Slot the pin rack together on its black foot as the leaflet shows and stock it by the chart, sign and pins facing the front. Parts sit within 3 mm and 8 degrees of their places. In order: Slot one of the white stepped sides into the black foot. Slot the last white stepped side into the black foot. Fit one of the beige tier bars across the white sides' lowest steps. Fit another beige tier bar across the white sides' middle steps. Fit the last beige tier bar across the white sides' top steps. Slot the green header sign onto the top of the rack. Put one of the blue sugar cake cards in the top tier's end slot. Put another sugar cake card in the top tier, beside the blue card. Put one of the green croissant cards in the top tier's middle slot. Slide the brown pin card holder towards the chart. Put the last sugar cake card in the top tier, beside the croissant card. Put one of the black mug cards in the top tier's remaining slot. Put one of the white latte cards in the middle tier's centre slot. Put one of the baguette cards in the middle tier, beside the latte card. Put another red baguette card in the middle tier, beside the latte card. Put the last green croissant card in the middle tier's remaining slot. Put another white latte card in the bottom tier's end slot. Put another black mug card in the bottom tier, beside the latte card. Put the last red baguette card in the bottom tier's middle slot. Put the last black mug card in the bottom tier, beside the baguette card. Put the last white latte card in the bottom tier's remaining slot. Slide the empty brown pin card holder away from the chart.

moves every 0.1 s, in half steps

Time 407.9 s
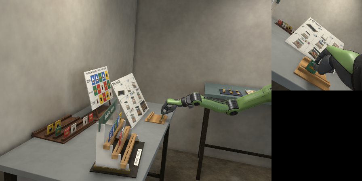C513 R557623624454587515417451526000t521548621i521560625m505535576r491533567e669609632

R501470497501502502500
R503462501503504501500
R508458525503512495500
R514456550501522489500
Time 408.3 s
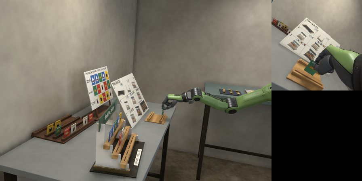C513 R558615628457588519418453531000t521548621i521560625m505535576r491533567e668606632

R521456560500526487500
R527456559500528487500
R531454557500528487500
R534456554498526488500
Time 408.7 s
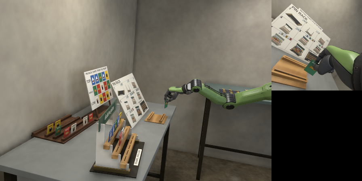C513 R564605641470592526422460548000t521548621i521560625m505535576r491533567e665599635

R533462546499524490500
R528470537500520492500
R517482522
R506494506499504498500
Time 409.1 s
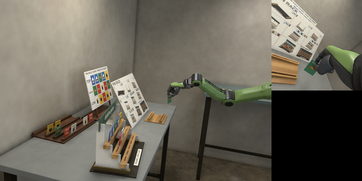C513 R569600647477593528426464557000t521548621i521560625m505535576r491533567e664595638

hold
hold
B503500503
B510500510
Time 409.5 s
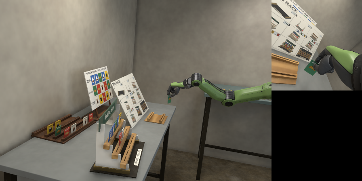C513 R569600647477593528426465557000t521548621i521560625m505535576r491533567e664595637

B521500522
B532501537
R496504493 B543503552
B551504561
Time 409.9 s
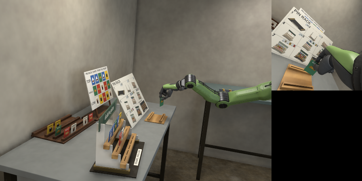C513 R549600621475593526421465551000t521548621i521560625m505535576r491533567e648595624

R499500494 B558505564
B563506567
B566506568
R500500496 B567507567
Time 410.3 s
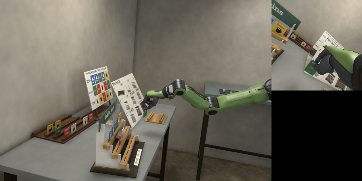C513 R520600564471593521413465535000t521548621i521560625m505535576r491533567e618595586

B566507564
B564506559
B559505552
B552505546
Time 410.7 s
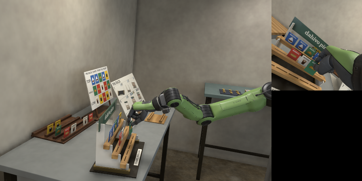C513 R503600504467593515408465519000t521548621i521560625m505535576r491533567e595595543

R502498502 B544504538
B535503527
B524503517
R501496506 B513503507
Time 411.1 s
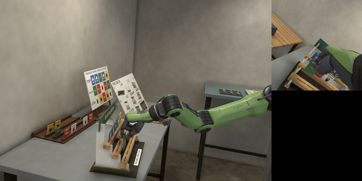C513 R498601475466593513407465511000t521548621i521560625m505535576r491533567e585595517

hold
hold
hold
hold
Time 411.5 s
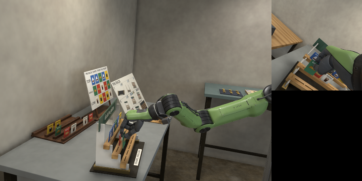C513 R498600477466593513407465512000t521548621i521560625m505535576r491533567e584595517

hold
hold
hold
hold
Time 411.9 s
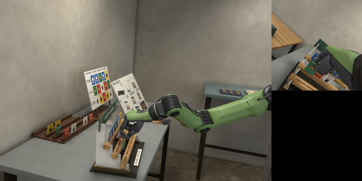C513 R498600476466593513407465511000t521548621i521560625m505535576r491533567e584595516

R483502502500498502500 B500500500
R470506507501496504500
R471512510501496504500
R480516508
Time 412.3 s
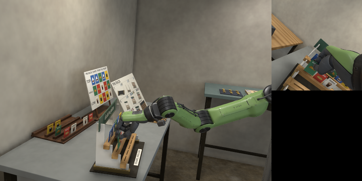C513 R492602477464592512408463509000t521548621i521560625m505535576r491533567e584594516

R491512504500498502500
R498508500
R500504500
R500504500
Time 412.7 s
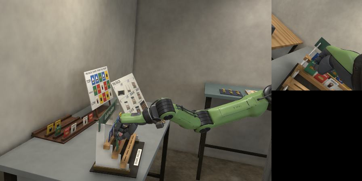C513 R492604478463592512408462509000t521548621i521560625m505535576r491533567e584595517

R500502498
hold
R500502498
R500506498
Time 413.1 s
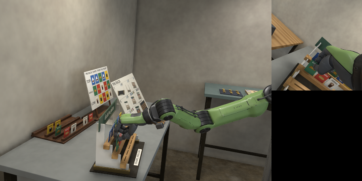C513 R492604477463592512408462509000t521548621i521560625m505535576r491533567e584595517

R502508500
R504508501
R502506500
R500506500
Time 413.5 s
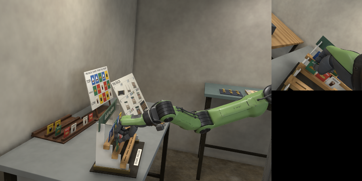C513 R492606477463592512408462509000t521548621i521560625m505535576r491533567e585596517

hold
hold
R502498500
hold
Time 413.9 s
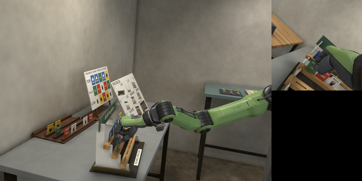C513 R492606477463592512408462509000t521548621i521560625m505535576r491533567e585596517

hold
Rt501495502i500507500
Rt502491504
Rt503488504i499508499
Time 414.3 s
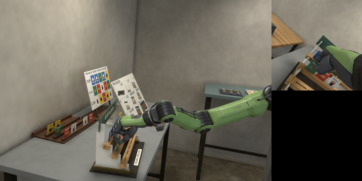C513 R492606478463592512408462509000t522542623i521566625m505535576r491533567e585596517

R500500500t500495502i500505500
Rt498501500i500501500
hold
Rt498502500
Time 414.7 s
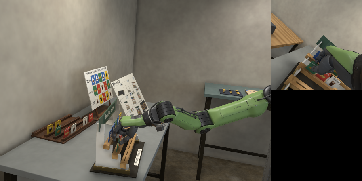C513 R492606478463592512408462509000t521541624i520568625m505535576r491533567e585596517

Ri501499501
Rt499500500
Ri500499500
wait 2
R500488500
R500476500
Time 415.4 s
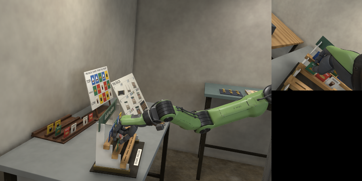C513 R492605477463592512408462509000t520541624i521567625m505535576r491533567e585596517

R500468500
R507468504500502500500
R535484519500512502500
R564506534499524504500
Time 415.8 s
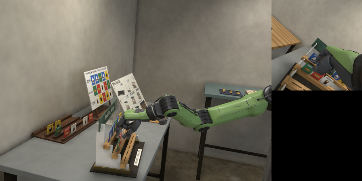C513 R497601480463592514409461515000t520541624i521567625m505535576r491533567e584594519

R583514540499530506500
R587514539499530506500
R579514531498524508500
R566510524501518506500
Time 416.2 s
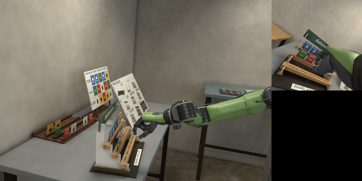C513 R514603488460590520416456532000t520541624i521567625m505535576r491533567e587595532

R539506516500510502500
R513504505500504500500
hold
hold
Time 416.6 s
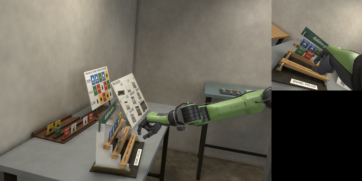C513 R517604489460589521417455534000t520541624i521567625m505535576r491533567e587594535

R500498500
R502494500
R502484500e500486498
R500474500e500472500
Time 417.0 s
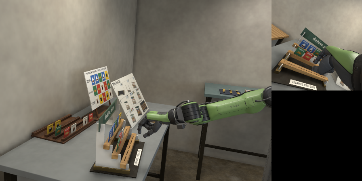C513 R517601489460589521417455534000t520541624i521567625m505535576r491533567e587593535

R500464500e500462500
R502458500e500460498
R500448500e499456496
R500450500e499456498
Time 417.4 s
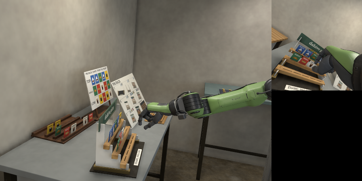C513 R517591489460589521417455534000t520541624i521567625m505535576r491533567e587584535

R500456500e500458498
R502460500e500460500
R502458500e500460500
R500456500e500460498
